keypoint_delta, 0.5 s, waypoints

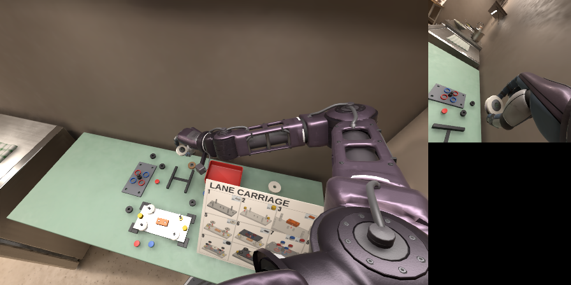R -104 500 372, -33 92 20, -73 -38 57, 19, tips 12 17 105, 13 59 105, 6 38 53, -8 35 47, -18 35 43. Base. Camera 759, 0 78 62, 100 0 0

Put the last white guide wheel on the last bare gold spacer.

R488520465558506464587533457t501515497i502486496m500500501r500500500l500500500 B500500500
